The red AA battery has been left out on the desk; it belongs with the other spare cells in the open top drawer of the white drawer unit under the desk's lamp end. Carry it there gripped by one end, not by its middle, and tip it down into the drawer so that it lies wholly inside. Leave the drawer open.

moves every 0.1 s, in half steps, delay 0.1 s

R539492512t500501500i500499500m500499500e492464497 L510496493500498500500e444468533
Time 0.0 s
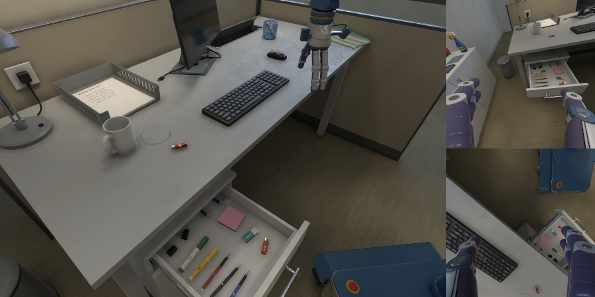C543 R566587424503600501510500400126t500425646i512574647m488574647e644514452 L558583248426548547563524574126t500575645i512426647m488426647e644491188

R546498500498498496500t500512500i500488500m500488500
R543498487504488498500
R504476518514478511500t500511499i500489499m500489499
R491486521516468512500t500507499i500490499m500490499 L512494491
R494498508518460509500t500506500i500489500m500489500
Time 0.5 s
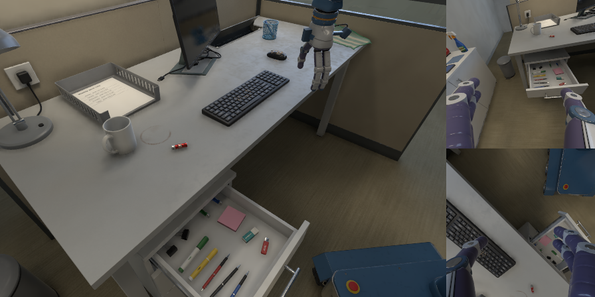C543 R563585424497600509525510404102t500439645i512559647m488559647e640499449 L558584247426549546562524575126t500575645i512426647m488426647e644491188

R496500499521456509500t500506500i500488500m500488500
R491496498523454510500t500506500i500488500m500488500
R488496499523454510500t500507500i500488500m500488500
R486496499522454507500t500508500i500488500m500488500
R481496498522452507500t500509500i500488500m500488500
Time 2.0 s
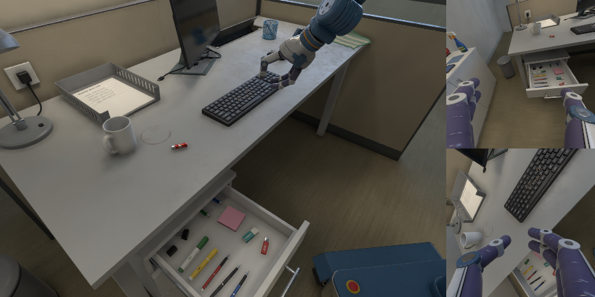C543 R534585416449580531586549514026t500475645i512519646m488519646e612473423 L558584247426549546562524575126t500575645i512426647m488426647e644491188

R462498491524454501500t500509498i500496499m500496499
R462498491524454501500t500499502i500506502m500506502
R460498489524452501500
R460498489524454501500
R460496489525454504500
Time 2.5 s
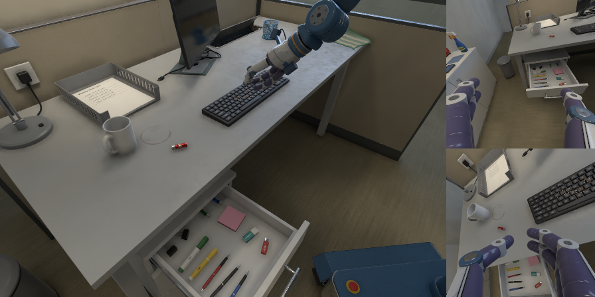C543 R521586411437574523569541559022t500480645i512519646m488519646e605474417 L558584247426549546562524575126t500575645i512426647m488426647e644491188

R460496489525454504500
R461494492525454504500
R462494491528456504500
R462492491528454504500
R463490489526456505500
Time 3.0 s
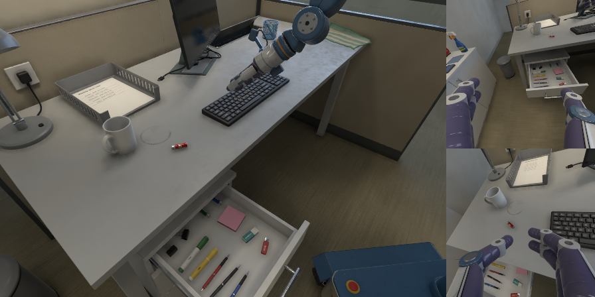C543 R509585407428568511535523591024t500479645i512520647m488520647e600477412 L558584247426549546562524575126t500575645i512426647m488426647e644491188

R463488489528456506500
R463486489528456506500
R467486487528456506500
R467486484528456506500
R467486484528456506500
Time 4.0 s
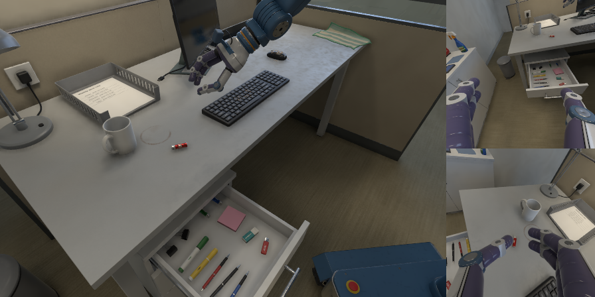C543 R485580399424564484457470585024t500479645i512520647m488520647e592484405 L558584247426549546562524575126t500575645i512426647m488426647e644491188

R503496492510488503500
hold
R512498497
hold
hold
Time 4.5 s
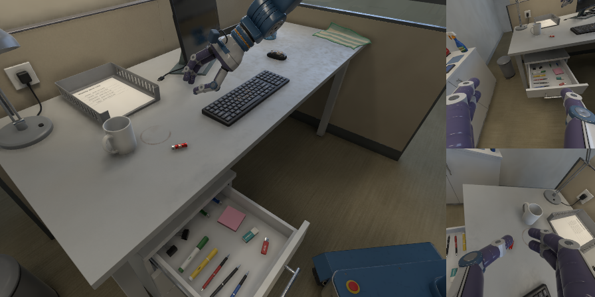C543 R483579398425564482451465579024t500479645i512520647m488520647e591485403 L558584247426549546562524575126t500575645i512426647m488426647e644491188

R514504498 L510498493
R514514498e477544477 L510508493e443484534
R514526498e479558479 L510520493e448502531
R512536497e480570477 L510532493e450514532
R512546497e477576477 L510542493e440518535
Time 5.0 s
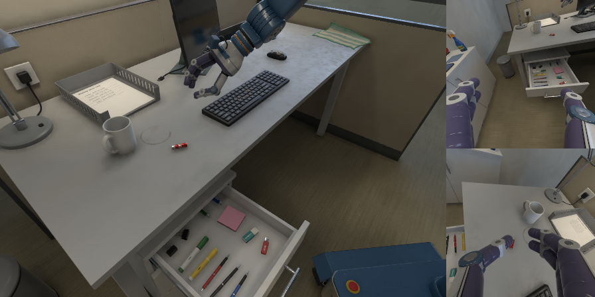C543 R483585398425564482451465580024t500479645i512520647m488520647e590490403 L558589247426549546562524575126t500575645i512426647m488426647e643496188

R512556497e474584475 L510552493e429520539
R512550497e477578477 L510546493e436520537
R514542498e479572479 L509536495e447518532
R515540497e480572480 L510534493e450520532
R515538497e480572477 L510536493e450520532
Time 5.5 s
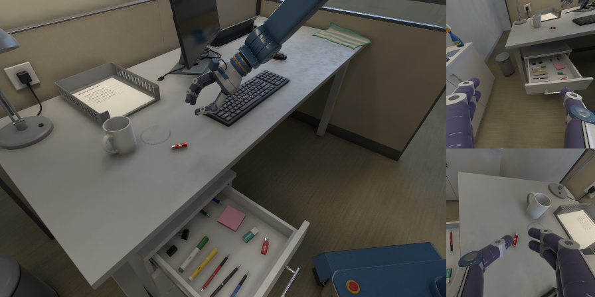C543 R483597398425564482451465580024t500479645i512520647m488520647e590501403 L558601247426549546562524575126t500575645i512426647m488426647e641505189

R512540497e481572478 L510538493e450522532
R512540497e480572480 L509536495e451520531
R512540497e480570480 L509534495e451520531
R514540498e480572480 L509536495e448520531
R514540498e480570480 L510536493e451520531
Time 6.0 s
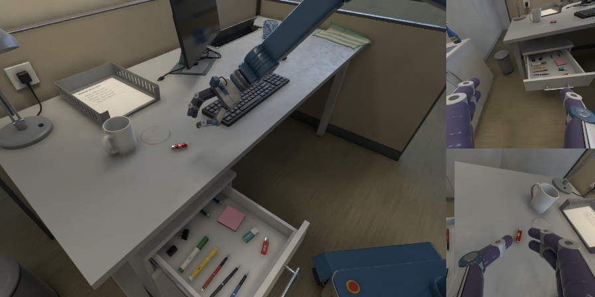C543 R483608398425564482451465580024t500479645i512520647m488520647e590512402 L558612247426549546562524575126t500575645i512426647m488426647e641516189

R512538497e480570480 L510534493e452520529
R511536499e480568480 L508532493e454518530
R511532499e482566481 L508530493e455518529
R512528497e485562481 L509524495e466518524
R512516497e485548481 L509512495e467506523
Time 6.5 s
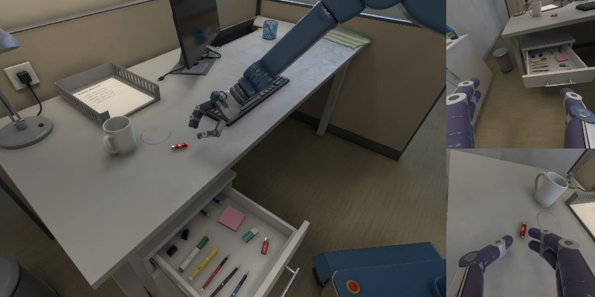C543 R483618398425564482451465580024t500479645i512520647m488520647e590523403 L558623247426549546562524575126t500575645i512426647m488426647e641527189

hold
hold
hold
hold
hold
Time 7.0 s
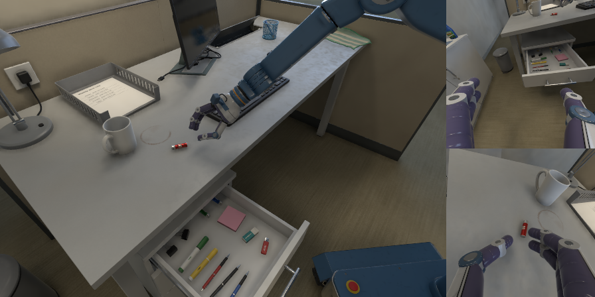C543 R483619398425564482451465580024t500479645i512520647m488520647e590525403 L558624247426549546562524575126t500575645i512426647m488426647e643530189

R504502498
R493508500
R480516503
R472524504500502500500
R477532500
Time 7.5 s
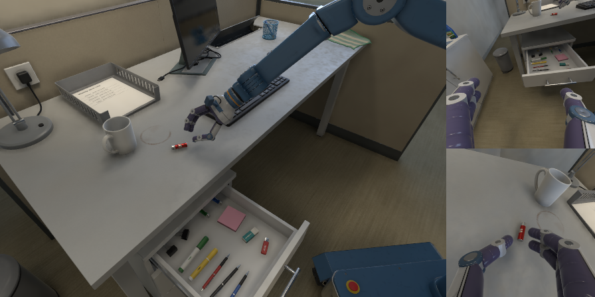C543 R478622399425564482451465580024t500479645i512520647m488520647e588529401 L558624247426549546562524575126t500575645i512426647m488426647e642530189

R487536497
R497534498
R504530495
R508522496
R511516499
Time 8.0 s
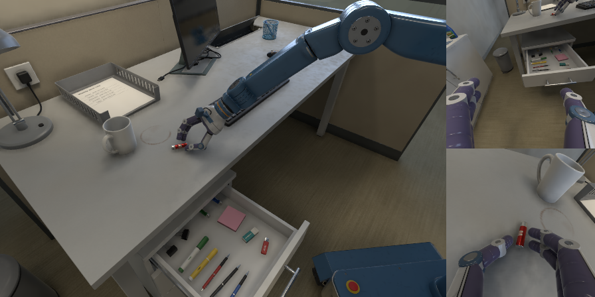C543 R472631398425564482451465580023t500480645i512520647m488520647e583542396 L558624247426549546562524575126t500575645i512426647m488426647e642530189

R514516498t500498501
R513516500
Rt500496502
R514516501t500494502
hold
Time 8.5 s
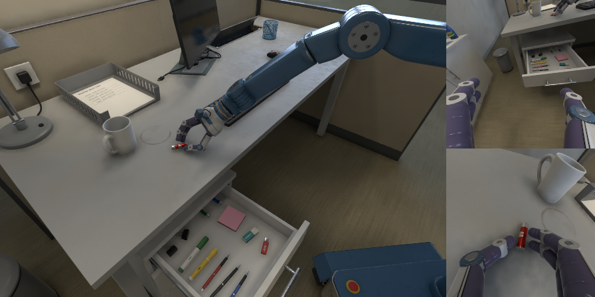C543 R471631398425563482451465580020t500483644i512520647m488520647e582545395 L559624247426548546562524575126t500575645i512426647m488426647e642530189

Rt500492503
Rt500499503i500495500m500495500
Rt500501502
Rt500502502i500494500m500494500
Rt500503501i500494500m500494500
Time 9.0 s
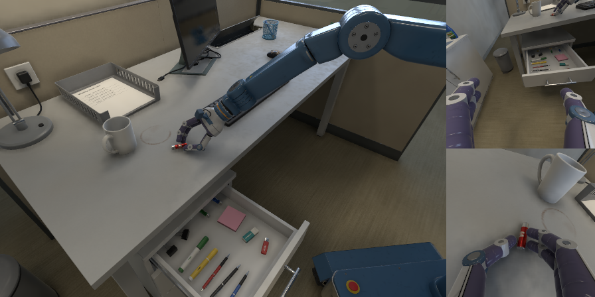C543 R472631398425563482451465580013t500486644i512516647m488516647e582545395 L559624247426548546562524575126t500575645i512426647m488426647e642530189

Rt500502501i500494500m500494500
Rt500497502i500494500m500499500
Rt500496501i500494499
Ri500494500
Rt500500501i500498499m500495498
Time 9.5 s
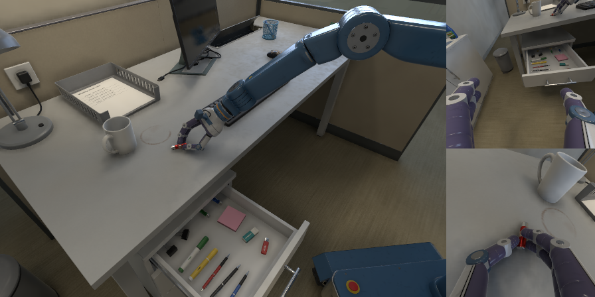C543 R471632398425563482451465580005t500489644i512508647m488515647e582545395 L558624247426549546562524575126t500575645i512426647m488426647e642530189

Rt500506498i500495498m500491497
Rt500512495i500491495m500487495
Rt500514494i500489495m500486495
R517510501t500513494
R517500501m500486495
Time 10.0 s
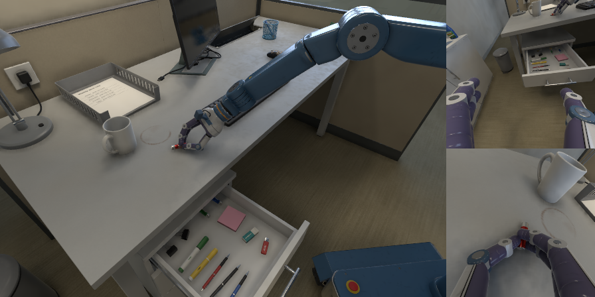C543 R471632398425563482451465580000t500491644i512501643m488513647e582545395 L558624247426549546562524575126t500575645i512426647m488426647e642530189

R517490501
R516476499
R517460498t500507498i500499500m500488496
R517454498t500503499i500503501m500491497
R516458499
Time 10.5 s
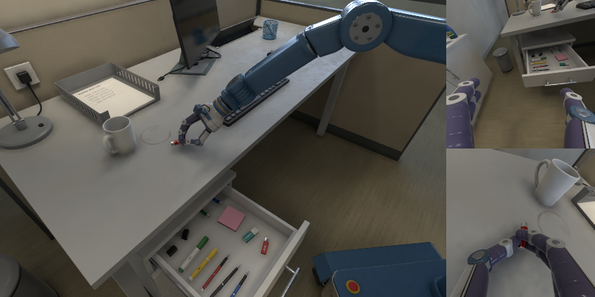C543 R471626398425564482451465580000t500491644i512501644m488514647e583541396 L558624247426549546562524575126t500575645i512426647m488426647e642530189

R514476498
R514492498m500492497
hold
hold
hold
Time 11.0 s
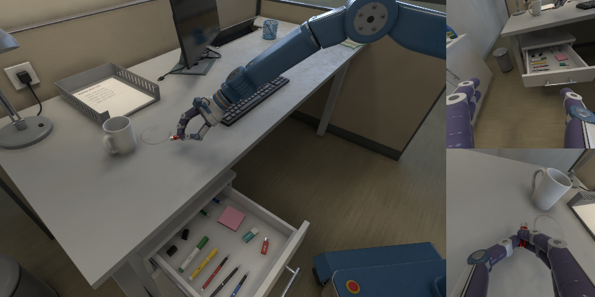C543 R471622398425564482451465580001t500490644i512503644m488514647e584537397 L558624247426549546562524575126t500575645i512426647m488426647e642530189

hold
R517498498
hold
hold
R516498499
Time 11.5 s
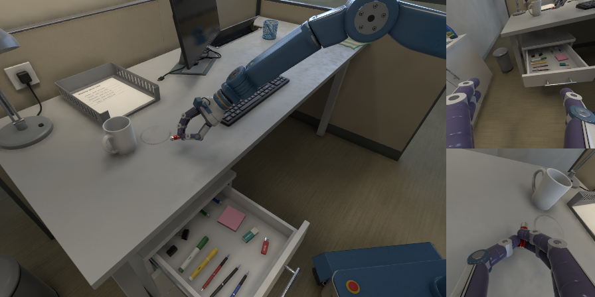C543 R471622398425564482451465580001t500490644i512503644m488514647e584536397 L558624247426549546562524575126t500575645i512426647m488426647e642530189

hold
hold
R522498484498498499500
R532496469497498498500
R545494449494496495500
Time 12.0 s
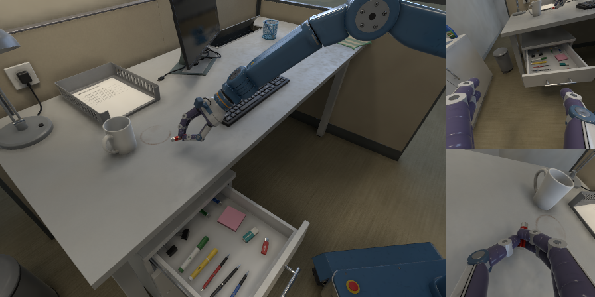C543 R473622396426565481450466580001t500490644i512503644m488514647e585536397 L558624247426549546562524575126t500575645i512426647m488426647e642530189

R557492430492492491500
R564494420490492490500t500506498i500499500m500491497
R566496417490492490500t500507497i500498499m500490496
R569498414490494490500t500509496i500497499m500489496
R567502413493494490500t500510495i500496498m500487495
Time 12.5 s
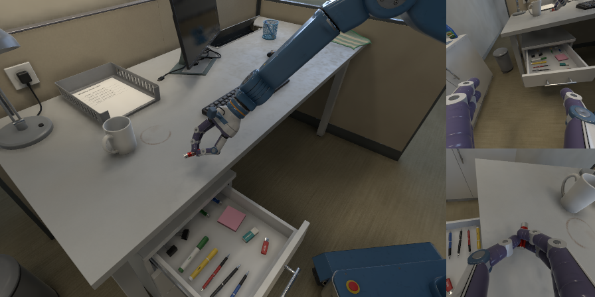C543 R486621377433569472443477579000t500491644i512502644m488514647e587524392 L558624247426549546562524575126t500575645i512426647m488426647e642530189

R568510411496496489500t500511495i500495498m500486495
R566520414496496489500t500512494i500495498m500485494
R560536422499498489500t500511495i500496498m500486494
R557554430501498488500t500509496i500498499m500487495
R550572442505498491500t500504499i500502501m500491497
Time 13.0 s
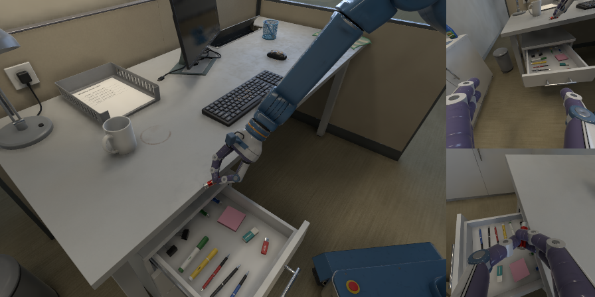C543 R500627355442575469439485578000t500492644i512500643m488514647e588517379 L558624247426549546562524575126t500575645i512426647m488426647e642530189

R541584456506500495500t500503499
R534592468508500496500i500502501
R529596479510500497500t500505497
R527598485511500499500t500506497
R526598490512500501500t500507496i500499499m500490496
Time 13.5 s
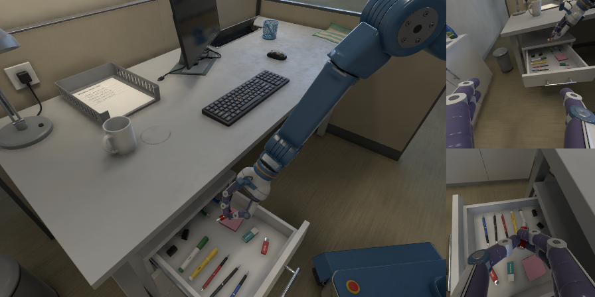C543 R507651345446580475438482577000t500491644i512502644m488514647e583530365 L558624247426549546562524575126t500575645i512426647m488426647e642530189

R525600491513500500500t500509497i500497499m500489496
R522598491513500500500t500510496i500496498m500487495
R516588495512500501500t500511495i500496498m500486494
R511578499509500502500t500512494i500495498m500484494
R506568502506500502500
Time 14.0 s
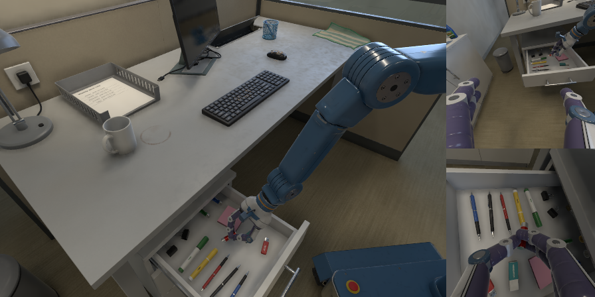C543 R511678344446583484438474574000t500492644i512501643m488514647e580552359 L558624247426549546562524575126t500575645i512426647m488426647e642530189

R504554505t500512494i500495498
R504544505498502509500t500513494
R506536505495502516500
R509526502491500521500
R509520502490500523500t500508497i500499500m500487495
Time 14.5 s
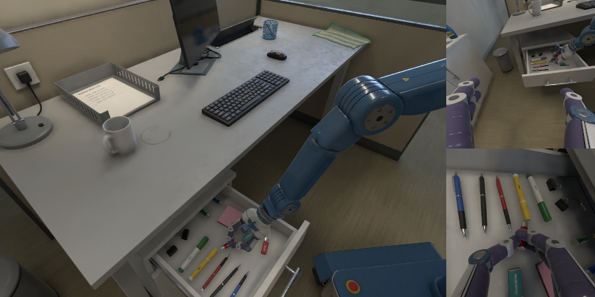C543 R510692346440578485441469575000t500492644i512500643m488514648e581569360 L558624247426549546562524575126t500575645i512426647m488426647e642530189

R510516503492500524500t500504498i500502501m500490496
R510510503492500524500
R509506502494500518500
R507502500496500512500
R506500499
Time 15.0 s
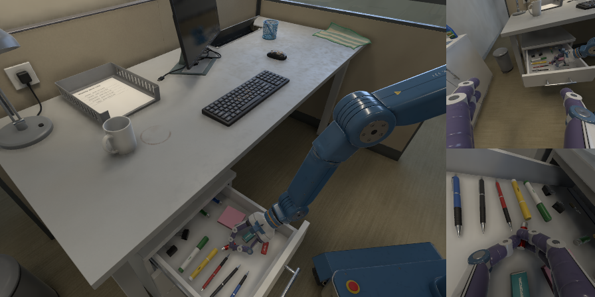C543 R511696346426564480447464577000t500491645i512502644m488514648e583580362 L558624247426549546562524575126t500575645i512426647m488426647e642530189

hold
hold
hold
R506498499
R506500499t500504499m500493498
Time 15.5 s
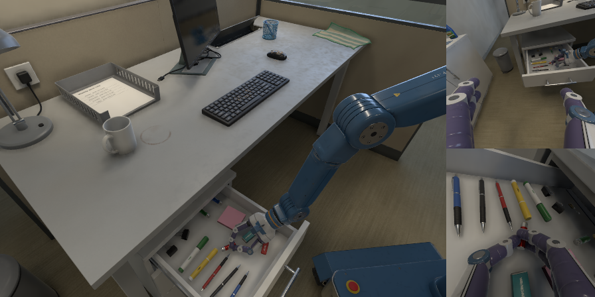C543 R511696346425563479448464577000t500491645i512502644m488514648e584581362 L558624247426549546562524575126t500575645i512426647m488426647e642530189

R503500500t500501499m500498499
R503498500t500499500i500501500m500501500
Rt500497500i500504500m500503500
Rt500495500i500506500m500505500
Rt500489501i500514502m500508499
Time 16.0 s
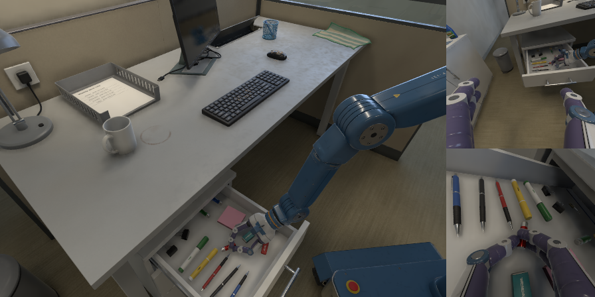C543 R511697346425563479448464577003t500489645i512503644m488516648e584582362 L558624247426549546562524575126t500575645i512426647m488426647e642530189

Rt500487501i500513502m500505499
Rt500487501i500511502m500501499
Rt500488502
Rt500489502m500498500
R507500498i500502500
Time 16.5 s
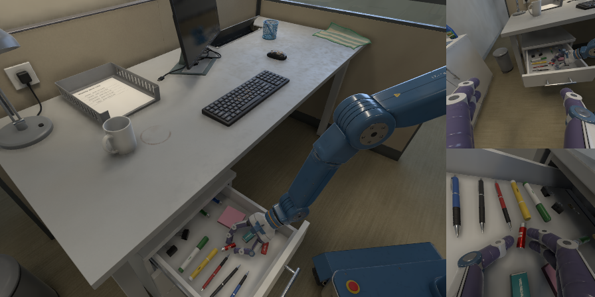C543 R511696346425563479448464577021t500480644i512518647m488520647e584581363 L558624247426549546562524575126t500575645i512426647m488426647e642530189

R508496499t500490503m500499500
R510488500
R510470500
R511452499t500487501i500508500m500508500
R514434495t500494499i500511500m500511500
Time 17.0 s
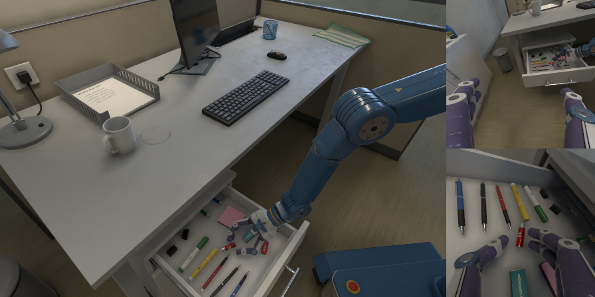C543 R512692346425563479448464577031t500471647i512519646m488520647e583578362 L558624247426549546562524575126t500575645i512426647m488426647e642530189

R513422493t500498499i500510500
R513412487t500503499
R514404485
R513402483
R513408483
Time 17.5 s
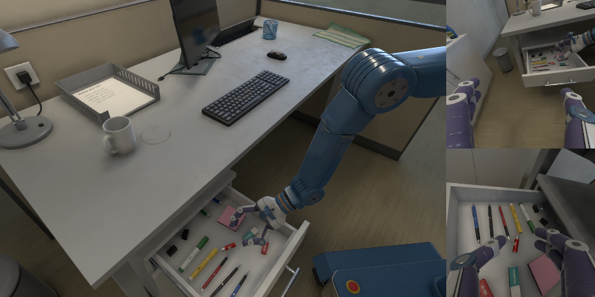C543 R516670344425563479448464577045t500468646i512530647m488530647e580555359 L558624247426549546562524575126t500575645i512426647m488426647e642530189

R510432487
R506456492
R505478496
R504492498
R503498500
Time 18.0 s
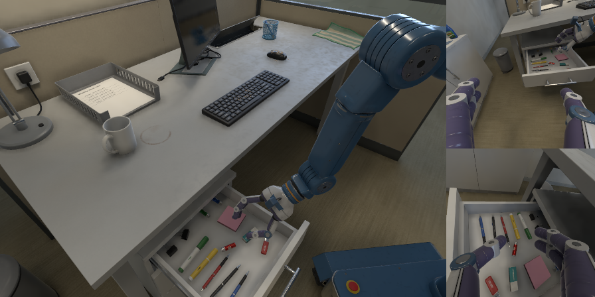C543 R517657341425563479448464577045t500468646i512530647m488530647e582539355 L558624247426549546562524575126t500575645i512426647m488426647e642530189

hold
hold
hold
hold
hold
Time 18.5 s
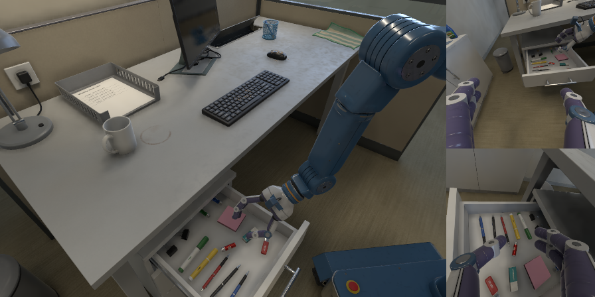C543 R517657341425563479448464577045t500468646i512530647m488530647e582539355 L558624247426549546562524575126t500575645i512426647m488426647e642530189

hold
hold
hold
hold
hold
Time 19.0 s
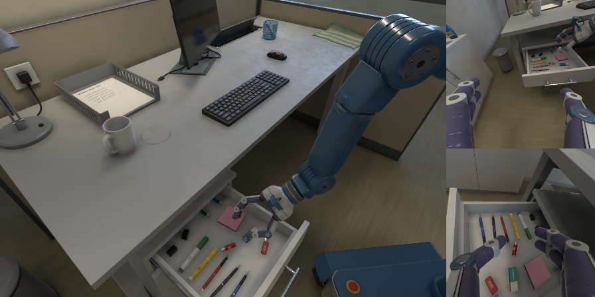C543 R517657341425563479448464577045t500468646i512530647m488530647e582539355 L558624247426549546562524575126t500575645i512426647m488426647e642530189

hold
hold
hold
hold
hold
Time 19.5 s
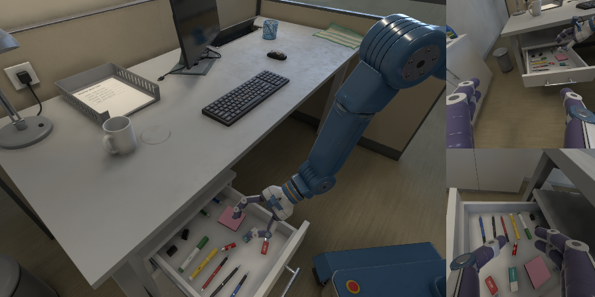C543 R517657341425563479448464577045t500468646i512530647m488530647e582539355 L558624247426549546562524575126t500575645i512426647m488426647e642530189

done
